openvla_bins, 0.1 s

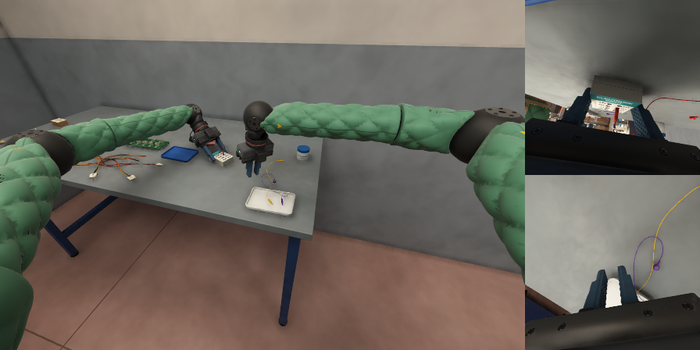R -34 -10 721, -11 73 68, 84 -29 45, 18. L -188 -85 897, 55 83 5, 63 -46 62, 60. Camera 476, 0 -81 -58

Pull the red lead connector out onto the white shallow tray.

116 119 141 143 119 135 43 128 128 128 128 128 128 116
